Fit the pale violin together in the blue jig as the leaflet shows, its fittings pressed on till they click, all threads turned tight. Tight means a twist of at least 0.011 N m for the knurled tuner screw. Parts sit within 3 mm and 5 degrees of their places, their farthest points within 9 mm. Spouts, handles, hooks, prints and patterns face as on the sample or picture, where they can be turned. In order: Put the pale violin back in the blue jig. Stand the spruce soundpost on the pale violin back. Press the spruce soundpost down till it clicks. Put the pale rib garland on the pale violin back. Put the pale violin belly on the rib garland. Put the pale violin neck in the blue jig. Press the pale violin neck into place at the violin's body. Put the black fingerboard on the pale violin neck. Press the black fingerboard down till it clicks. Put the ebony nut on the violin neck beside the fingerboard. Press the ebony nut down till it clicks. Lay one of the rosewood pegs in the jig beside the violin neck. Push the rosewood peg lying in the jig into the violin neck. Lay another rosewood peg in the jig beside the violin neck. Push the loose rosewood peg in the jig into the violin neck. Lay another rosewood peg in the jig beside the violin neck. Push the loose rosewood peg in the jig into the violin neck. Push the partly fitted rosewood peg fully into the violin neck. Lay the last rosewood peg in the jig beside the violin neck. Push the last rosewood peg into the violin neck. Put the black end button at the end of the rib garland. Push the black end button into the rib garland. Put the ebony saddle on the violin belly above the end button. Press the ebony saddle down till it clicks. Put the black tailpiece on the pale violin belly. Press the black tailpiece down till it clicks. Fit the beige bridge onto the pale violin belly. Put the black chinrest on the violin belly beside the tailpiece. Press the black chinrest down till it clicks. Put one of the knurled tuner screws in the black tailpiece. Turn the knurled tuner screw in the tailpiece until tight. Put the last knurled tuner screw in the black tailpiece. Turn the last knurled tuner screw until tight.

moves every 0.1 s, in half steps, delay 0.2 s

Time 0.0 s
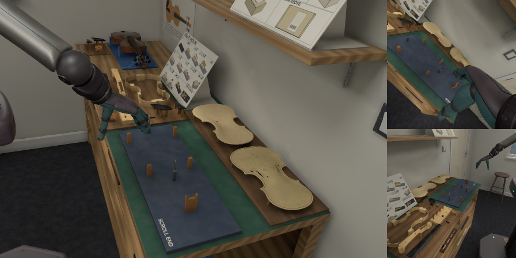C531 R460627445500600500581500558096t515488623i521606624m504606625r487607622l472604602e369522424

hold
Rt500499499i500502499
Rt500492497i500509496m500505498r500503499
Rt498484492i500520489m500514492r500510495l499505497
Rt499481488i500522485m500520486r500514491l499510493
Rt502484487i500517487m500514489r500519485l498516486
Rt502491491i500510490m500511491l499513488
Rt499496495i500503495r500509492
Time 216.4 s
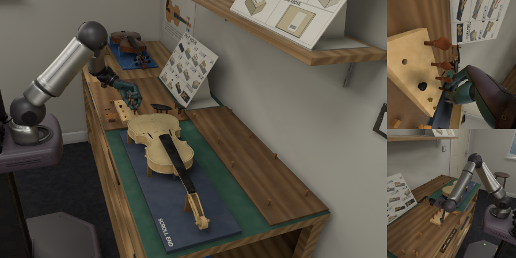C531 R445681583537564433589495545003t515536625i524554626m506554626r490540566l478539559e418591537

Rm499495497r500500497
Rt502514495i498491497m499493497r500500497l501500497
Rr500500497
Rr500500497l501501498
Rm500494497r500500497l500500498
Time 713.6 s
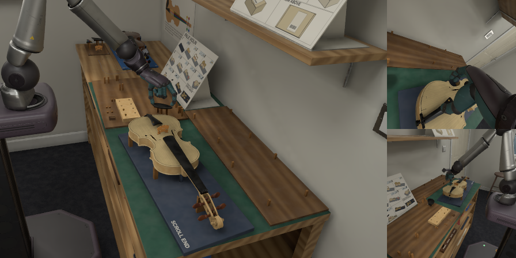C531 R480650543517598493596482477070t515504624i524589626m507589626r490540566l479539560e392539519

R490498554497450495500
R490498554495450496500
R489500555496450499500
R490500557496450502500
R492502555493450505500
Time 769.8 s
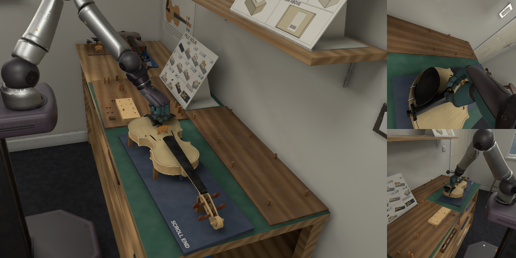C531 R478663530499600501597501476013t517533624i524561625m506561625r490540566l478539560e392549554

R500492497500434497500t497500500
R503494497500412497500t499500500
R503496497500390497500t501500500
R501496496501372498500t501500500
R498498496501364498500
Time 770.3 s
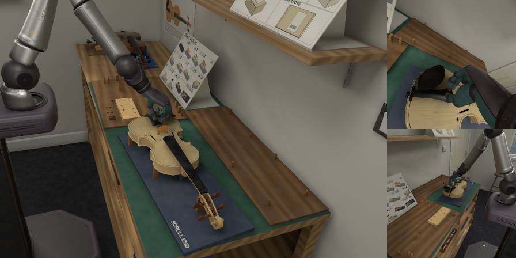C531 R478662530500600500597500524013t514533624i524561625m506561625r490540566l478539560e398544536

R497500495502362501500
R495500493502362501500e587552475
R495500493500362503500e588558481
R495502493500362503500e582562487
R495502493499362502500e576564492
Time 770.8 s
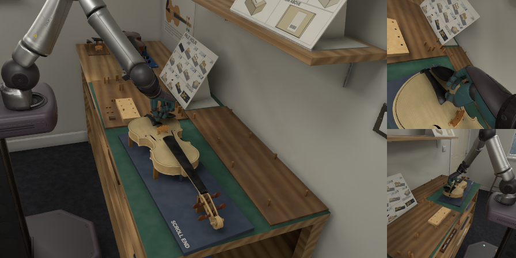C531 R479662530501600500540499592013t515533624i524561625m506561625r490540566l478539560e413552530

R497502495499362502500e570566500
R497502495499362502500
R497500497497362503500
R498500499497362503500e541548507
R500498500499368502500e530534491
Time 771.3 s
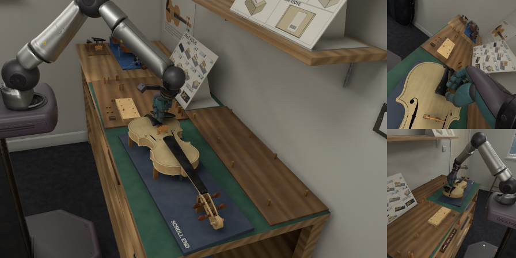C531 R478662530501600500448500585013t515533624i524561625m506561625r490540566l478539560e426564530

R500498500499386502500e522520476
R501498498499404502500e515512468
R501498498500416500500e513506459
R500500500500436500500e511506455
hold
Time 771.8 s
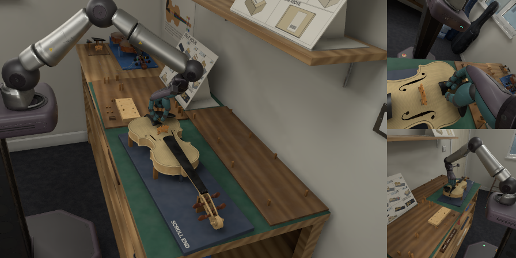C531 R478662530500600500402500520013t515533624i524561625m506561625r490540566l478539560e430568525

R498502499e507504475
R498500499
hold
hold
hold
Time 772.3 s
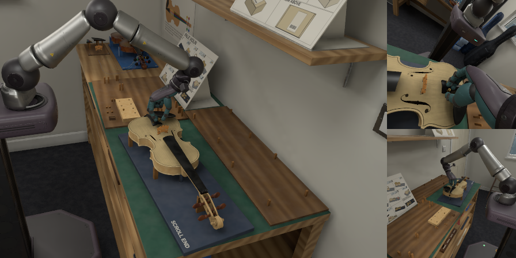C531 R479662530500600500400500498013t515533624i524561625m506561625r490540566l478539560e431568520

Rt500502500i500498500m500498500
Rt500505500i500496500m500495500
Ri500496500m500495500
Rt500505500i500495500m500495500
Rt500504500i500495500m500495500
Rt500499500i500495500m500495500
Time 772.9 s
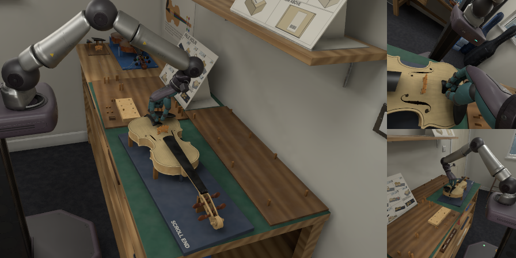C531 R479662530500600500400500498004t515537625i524556625m506556625r490540566l478539560e431568520

R498500499t500502499i500499499m500499499
Rt501507498i499499499m500498498r500500499l500500498
Rt501509497r500500497
R498500499500530500500l501500497e504504470
R498500496500570500500t500506498i500498499r500500497
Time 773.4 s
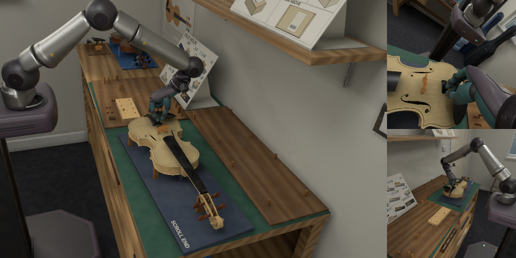C531 R479662530500600500400500498000t515539624i523554625m506553625r490540565l478539558e431568520

R497500495500606500500r500500497l501501498
R497498495500626500500r500500497l500500498
R497498497502634501500
R497498497503638500500r500501498l500500498
R497498497503640500500
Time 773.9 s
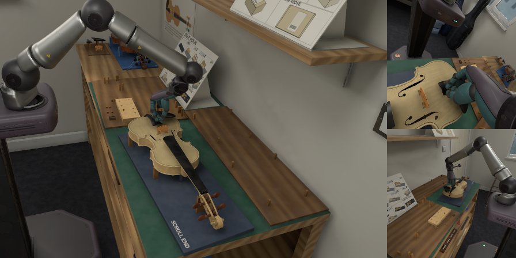C531 R479663530500600499419501559000t515539624i524553625m506553625r490540561l479540555e429565510

R497498497501640498500
R496498499500640500500r500501499l500501499e428436494
R497498497500640500500
R496498499501638498500
R497500497501638498500
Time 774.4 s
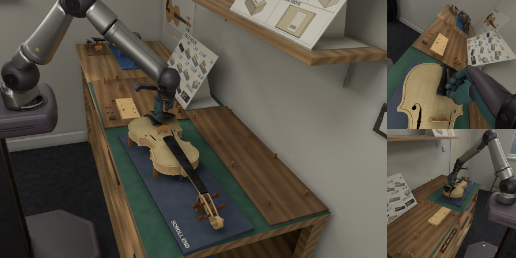C531 R478663530500600500501500600000t514540624i524554625m506553625r490541559l478541553e416553506

R497500497501638498500
R496500499500638500500
R496500499500638500500
R496500499500638500500
R497500497500638500500e471484523
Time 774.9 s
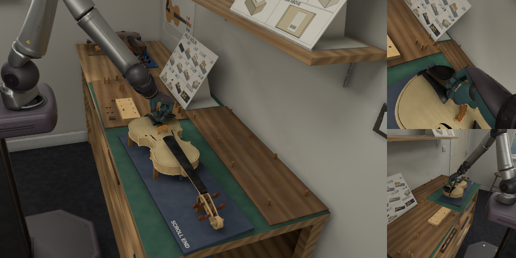C531 R478662530500600501582500557000t513540624i524554625m506552624r490541559l478541553e401543510

R498500499498638499500
R498500499498638499500
R497498500498636499500
R497498500499636502500
R499500502499636502500
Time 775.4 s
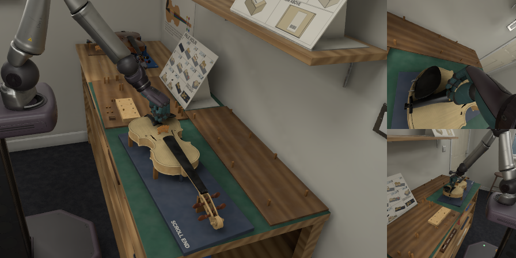C531 R478663530501600501594499467000t514539624i524554625m506552624r490541559l478541553e399542517

R499500502499638502500
R500500500499638502500t501507498r500501499
R500500500499638502500i499499500
R500500500500638500500
R501500498500636500500
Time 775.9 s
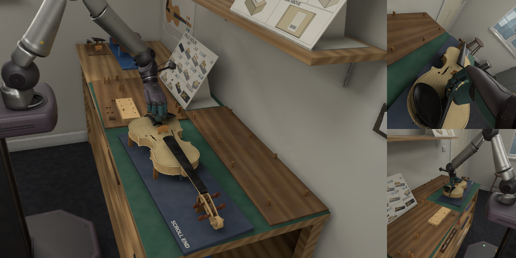C531 R478663530501600500528500404000t514538624i524554625m506551624r490542558l478541553e411550525

R501500498502636501500
R501500498500606503500
R501500498500566503500
hold
hold
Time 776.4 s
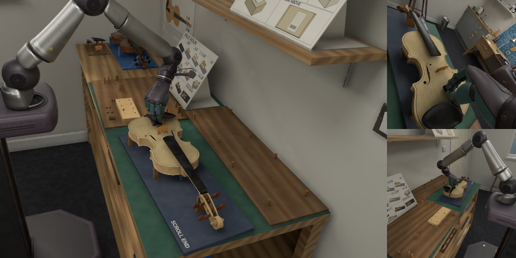C531 R478663530500600500450500414000t514539624i523554625m506552624r490542558l478541553e423560528

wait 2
Rt500507498
Rt500503499i500499500
Rt500499500i500501500
Rt500497500i500503500m500503500
Rt500496500i500505500m500505500
Rt501495500i500506500m500507501r500500502l500500502
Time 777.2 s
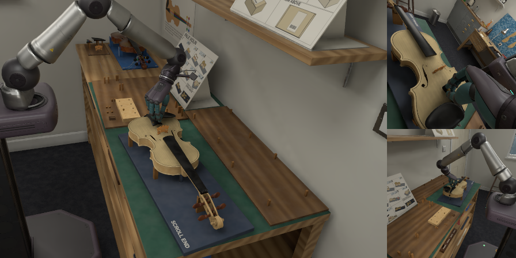C531 R478663530500600500445500416001t513537624i524555625m506552624r490542558l478541553e424561528

Rt501497500i500506500m500506501l500499504
Rt501499500i500506501m500504501r500497504
Rr500498504
R500498497500470500500i501504501m500501500l500500502
R498498496500428500500i501504501r500500502
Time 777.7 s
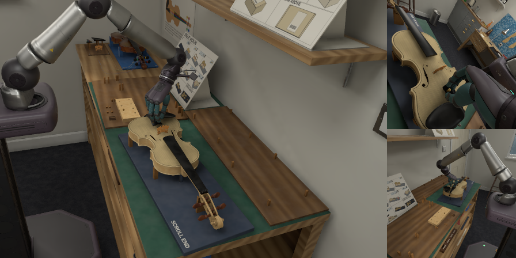C531 R478663530500600500446500416013t514533624i523560625m506560625r490540562l478540557e424561528

R497496497501392498500r500500502
R497496500501374498500i501502501r500500502l501500501
R497496500498366499500i500499500r500500502l501499501
R497496500498364499500i500497500
R496498499498362499500
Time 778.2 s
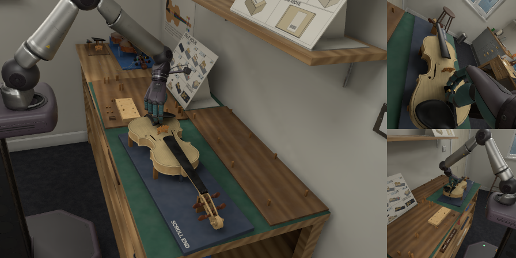C531 R478662530501600500508500400015t514533624i524564626m506561625r490540565l479540559e415552525

R494498501500362500500
R494498501500362500500
R494498501500362500500
R493500499500364500500
R494500498500366500500
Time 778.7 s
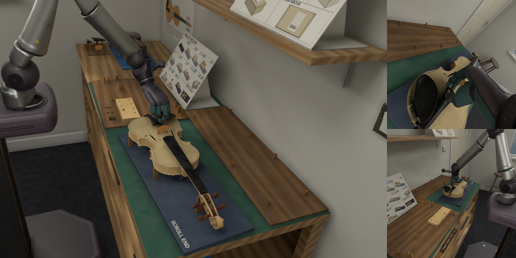C531 R479662530500600500586500449013t514533624i524561626m506561625r490540566l479539559e402543517

R495500496501380498500e482492493
R497498495501400498500
R498496496501418498500
R498494496500428500500
R498496496502422501500
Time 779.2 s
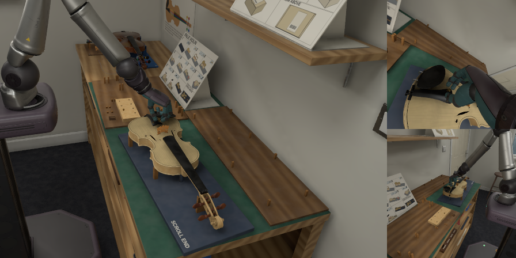C531 R478662530501600500597499525013t514533624i524561626m506561625r490540566l479539559e398541514

R498498496502402501500
R500498497500382500500
R498500496500370500500
R498500496500366500500
R497500495502364501500
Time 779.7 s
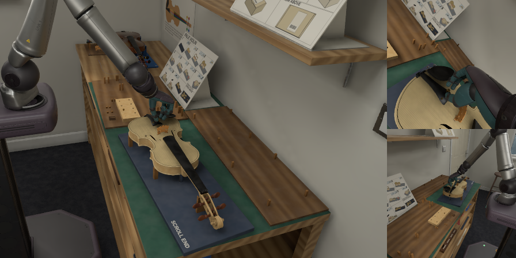C531 R479662530501600500559500581013t514533624i524561626m506561625r490540566l479539559e406545510

R498500496502364501500
R498500496500364503500
R498500499499364502500
R498498499499364502500e569566522
R498498499499362502500
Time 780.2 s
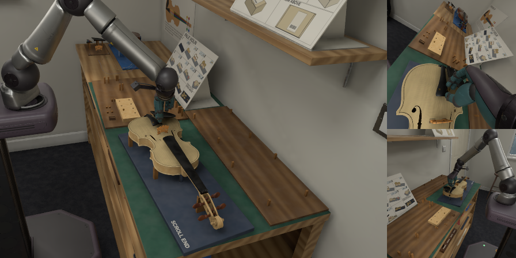C531 R479662530501600500469500595013t514533624i524561626m506561625r490540566l479539559e421557506

R499500502499364502500
R499500502499364502500
R500500503499364502500
R500500503499386502500
R499500504499426502500
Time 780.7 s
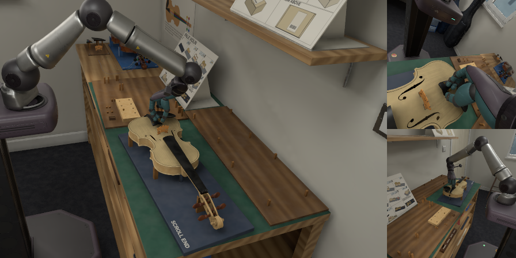C531 R479662529501600500405501530013t514533624i524561626m506561625r490540566l479539559e430567513

hold
hold
R497500500500496500500i500499499
hold
hold
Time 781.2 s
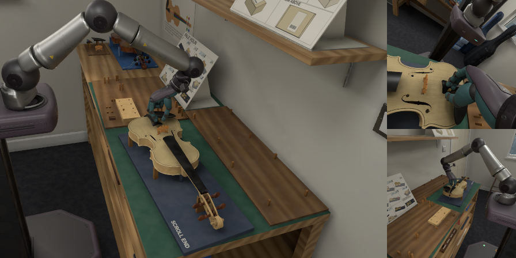C531 R479663530500600499400500498013t514533624i524561626m506561625r490540566l479539559e432569517

Rt501505500i500496500m500496500
hold
Rt500505500i500496500m500495500
Rt500505500i499495500m500495500
Rt500499500i499495500m500495500
Rt500499500i499493500m500495500
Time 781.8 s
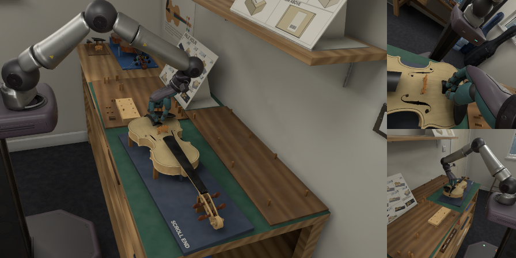C531 R478662530500600500400500498005t515537625i524558625m506556625r490540566l479539559e432569517

Rt500505498i499497498m500499499
R501502498t501510498i499496498m500498498r500501498l500500498
R501502498500522500500r500500497
R500502497500562500500m500496498l501500497
R498502496501600498500t500506498r500500497
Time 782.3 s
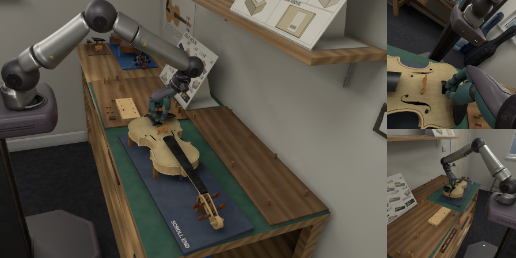C531 R479662530500600499400500499000t515539625i523554625m506554625r490540565l479539558e432569516

R497502497501624498500t500506498r500500497l501501498
R497500497503634500500m499497499r500500497l500501498
R497500497502638501500
R497500497502640501500i500501500m499496498r499501498l500501498
R497500497502640501500i500499499m500497498
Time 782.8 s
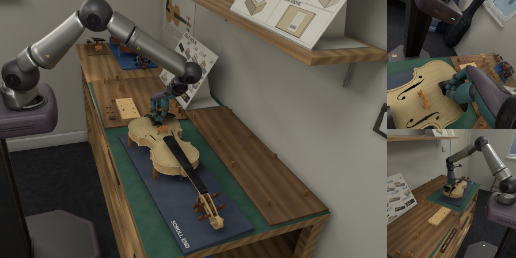C531 R479663530500600499422501563000t515539625i523552625m506554625r491540560l479540555e427563507

R496500499503640500500e429434489
R496500499501638498500t501506498r500501499
R496500499501638498500
R496500499500638500500
R496500499500640500500
